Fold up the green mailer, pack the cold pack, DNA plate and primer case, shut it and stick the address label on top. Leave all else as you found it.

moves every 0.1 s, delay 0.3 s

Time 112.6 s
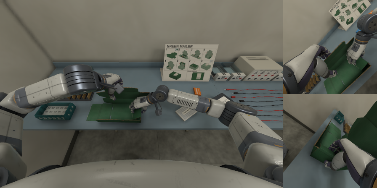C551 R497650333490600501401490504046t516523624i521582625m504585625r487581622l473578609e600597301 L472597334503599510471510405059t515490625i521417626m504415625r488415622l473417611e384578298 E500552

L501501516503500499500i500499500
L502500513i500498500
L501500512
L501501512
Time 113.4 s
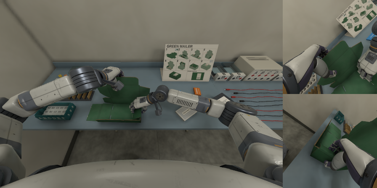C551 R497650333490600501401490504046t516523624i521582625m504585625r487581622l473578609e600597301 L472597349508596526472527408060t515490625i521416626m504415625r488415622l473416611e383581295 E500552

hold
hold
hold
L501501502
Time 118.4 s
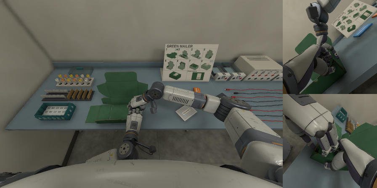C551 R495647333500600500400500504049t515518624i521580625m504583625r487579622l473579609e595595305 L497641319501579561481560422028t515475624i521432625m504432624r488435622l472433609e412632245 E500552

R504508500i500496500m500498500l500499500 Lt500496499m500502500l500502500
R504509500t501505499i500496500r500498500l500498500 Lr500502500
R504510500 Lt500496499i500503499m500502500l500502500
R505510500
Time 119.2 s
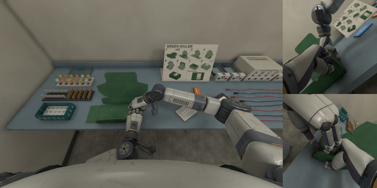C551 R496650333498600501400498503043t515522624i521579625m504581625r487578622l473577609e596596303 L497641319501579561481560423019t516470623i521435625m504436625r488439622l472437609e412632246 E500552

R510510501498501500500
R509509501499501501500 Lt499503501i500498501m500497501r499497500l500497500
R508509500499500501500i500495500 Lr500493500l500493500
Lt499503500i500498500r500494500
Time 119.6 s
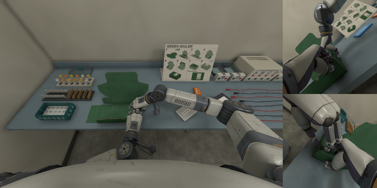C551 R497651333495600501400495503043t515523624i521580625m504582625r487579622l473577609e598597302 L497641319501579561481560423019t516470624i521436625m504436624r488440622l472438609e413632246 E500552

R505508500
hold
Rt500502500 Li500499500
hold
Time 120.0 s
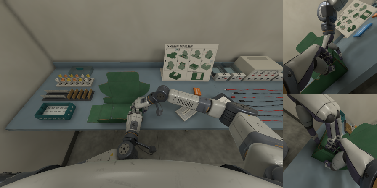C551 R499651333492600501400492503042t515523624i520580625m504582625r487578622l473577609e600597300 L497641319501579561481560423024t515473625i521434626m504434625r488434622l472432609e412632246 E500552

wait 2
L505499505497497501500t500501500i500499500m500499500r500498500l501499500
L510498508495495501500
L509500507496497501500i500499500m500499500
L504505503
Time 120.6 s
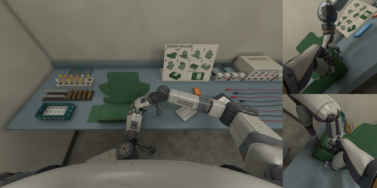C551 R499651333492600501400492503042t515523624i520580625m504582625r487578622l473577609e600597300 L497641319501579561481560423025t515474624i521434625m504434625r488433622l472431609e413632246 E500552

L499507502t500498500m500499500
R501506500t500502500i500496500r500498500 L498509502
R497500501499498494500t500501500i500499500m500499500r500499500 Lm500499500
R492493503499496491500t500499500i500501500m500501500r500501500l500501500e485489518
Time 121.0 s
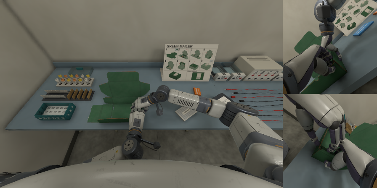C551 R499651333492600501400492503042t515523624i520579625m504581625r487578622l473577609e600597300 L499641321498582557484556419028t515476625i521433625m504433625r488432622l473430609e419635247 E500552

R491489503499496493500t500498500i500503500m500504500r500504500l500503500e487488517 L498508504
R493487502500498498500t500502499i500501500m500502500r500502500l500501500 Lt501499499i499504500
R497487500500499504500t501501500i500502500m500503500r500503500l500502500
R500485501500500506500t501497500i500504500m500503500r500504500l500507500 Li500508499
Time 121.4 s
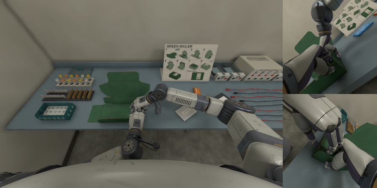C551 R498650334498600500400498501045t515520624i520579625m504581625r487577622l473577609e597595304 L499641321498581558484557420029t515475625i521429625m504432625r488431622l473430609e418635247 E500552

R506473506499502501500t501495500i501505500m500501500 Li500506499m500501500r500504500l500503500
R514462511497505494500t500491500i501506500m500503500r500505500l500508500 Lt500496500i501507499r500505500l500504500
R531467513493513492500i500502500m500501500r500504500l500502500 Lt500493499i500508498m500502499
R545483510489520493500t500493500i500502500m500503500r500505500l500504500
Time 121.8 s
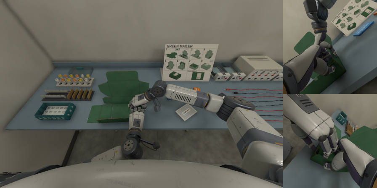C551 R496644334495600500400495499053t515516624i520583625m504585625r487582622l473581609e597593305 L499642322498581558484557420030t515474624i520427626m504432625r488431622l473430609e418635247 E500552

R547496510485527497500t500495500i500502500m500503500r500504500l500503499
R540503510483530500500t500494500i500505500m500506500r500506500l500504499e526493482 Li500508499
R533506511481531501500l500504499 L499506500
R530508511482531502500t500495500i500505500m500505500r500505500l500504499
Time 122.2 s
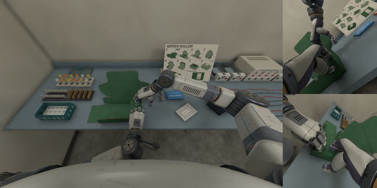C551 R506633337502600493401503511064t515508624i521588625m504587625r487587622l473587609e605585304 L499642322499581558484557420028t516472624i521426626m504432625r488436622l473434609e419634247 E500552

R529509511482531502500t500496500i500504500m500504500r500504500l500505498
R529509511482531503500t500494500i500506500m500506500r500506500l499505498
R526509512482532503500i500504500m500504500
R519509513482531504500t500497500m500503500
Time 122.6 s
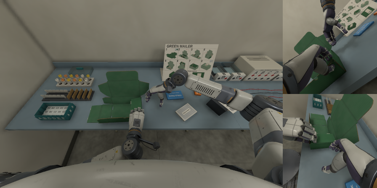C551 R523634340492594467417512554077t515501625i521593626m504593625r487593622l473594608e614584296 L499642322498581558484557420025t515469623i521426626m504433625r488436622l473434609e418634247 E500552

R499510518482531505500l500501499
R480511523483530507500
R462511523485527508500e478512517 Lt500499500
R454509519487523507500
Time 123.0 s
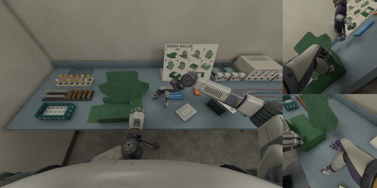C551 R532636343473584453443525578088t515495624i521598626m504598625r487599622l472598606e619584290 L499642322498581558484557420025t515469623i521426626m504433625r488436622l473434609e418635247 E500552

R448505509492514504500
R448503499497506501500 Lt500499500i500507499
R465501490
R485500485 Lt501500500
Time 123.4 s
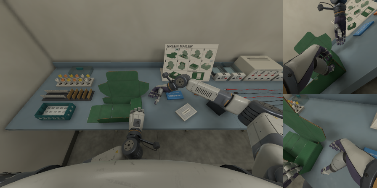C551 R521640352445568452474540588089t515495624i521598626m504599625r487599622l473596607e611589296 L499642322498581558484557420025t515469623i521426626m504433625r488436622l473434609e418634247 E500552

R498501482 Lt500501500
R500501483 Li500506499
R499501489 L499509501
Rm500495501 L498511502t500499499i500506499
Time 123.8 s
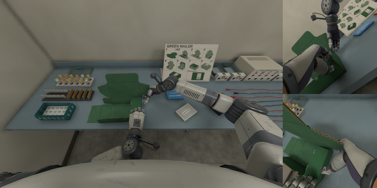C551 R504640350439565454481544588089t515495624i521598626m504599625r487599622l473596607e605592300 L499642322498581558484557420025t515470624i521426626m504433625r488436622l473434609e419635247 E500552

L497514502t500496499i500507499
Ri499494501m501492501 L497515503
Rm501491501 L497515503
R498502497i499492502m501490501
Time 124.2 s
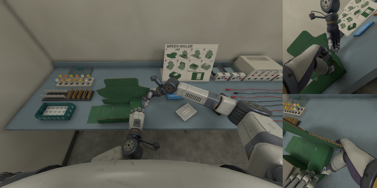C551 R504640346439565455482543588094t515495624i522603624m504604624r487599622l473596607e606593298 L499642322499581559484558420026t515471623i521427625m504434624r488436622l473434609e418634247 E500552

Ri499491502m501489501 L498515504496499502500
Rm501488501
Ri499490502m501487501
Ri499489502m501487501
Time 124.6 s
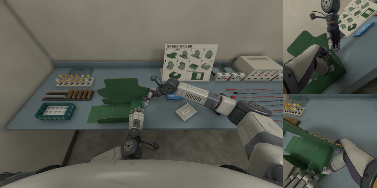C551 R504640347439565455482543588094t515495625i522603624m504604624r487599622l473596607e606593299 L499642322499580560484559421024t515469623i521426625m504433624r488436622l473434609e417634247 E500552

Rm501486501
R498503496502499502500i498489502m501486501
R498506496507499505500i498488502m501485501
R498508495511500507500 L497515503494502499500
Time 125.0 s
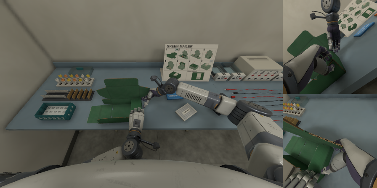C551 R504640347439566456482543588092t515495625i522602625m504603625r487599622l473596607e606593299 L499642322499580560485559421024t515469623i521427625m504434624r488436622l473434609e418634246 E500552

R498509495512500508500i499489502m502487501 L495515504492506493500e479492506
R498509495512500509500 L494515505491509487500e470487507
R498510496513500509500 L494515505490510485500
R498508496510500507500 L495515504490511485500
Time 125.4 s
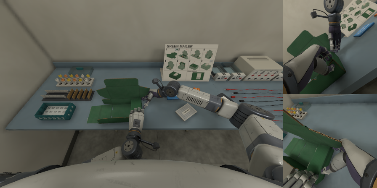C551 R504641347436566461481535592089t515495625i521600625m503599625r487599622l473596607e608595295 L499642322500580560485559421024t515469623i521427625m504434624r488436622l473434609e417634246 E500552

R498505496505499504500m502494501 L496516503491511486500
R497503497501499501500m502495501 L496516504491511485500
Ri499494501m502496501 L496516504490511485500
Rm502498500 L496517504490511485500
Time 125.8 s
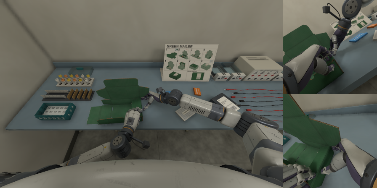C551 R504644347427564476480513597085t515495625i521596626m503594625r487599622l473596607e611599288 L498643323527582551485556418024t516468623i521424625m504434624r488436622l473434609e404628248 E500552

Ri498495501m502498500 L497517504490511486500
Rm502499500 L498517503492508489500t498499500
Ri499495501m503500501 L499515502494504495500
Ri499495501m503500501 Lt498498500
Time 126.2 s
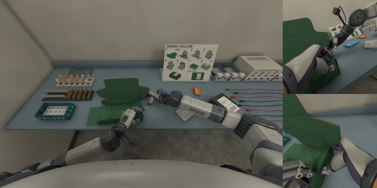C551 R504645347427564477480512597086t515495624i521597626m504594626r487599622l473596606e612600287 L498643323553576538485553417025t517468623i522423626m504434624r488436622l473434609e394622249 E500552

Ri499496501m502501501 Lt498497499i498513498m500501500
Rm502501500 Lt498495499i498514498
Ri500495501
Rm501502500 Lt498493498i498515498m500502500
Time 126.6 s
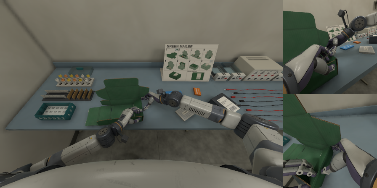C551 R504645347427564477480512597087t515495624i520598626m505596626r487599622l473596606e611600287 L498644323564570531485551415026t518469623i523422626m504434624r488436622l473434609e391619248 E500552

L500513501
R498502498501498500500i500495500m501502500 L498508501496500503500t498491498i498516498
R497503498502498501500 L495504501495500503500e490490514
R497503498502498501500 L492505501494501502500t498493498
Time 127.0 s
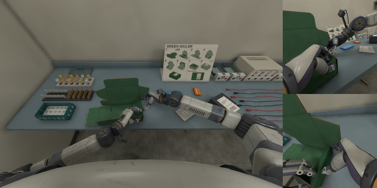C551 R504645346427564477479512597088t515495625i520598626m505597626r487599622l473596606e611600287 L498644323564570531485551415025t518468623i523422626m504434624r488436622l473434609e391619248 E500552

R498503498502498500500m500499500 L489508501493501501500t498494498i498513498m500501500r500501500l500502500
R498502498501498500500 L489512500493500501500t497497499i499506499
Rt501500500i501495501m499498500 L490515501492500501500t496500500i499502500m500499501
L493515502493500501500t496503501
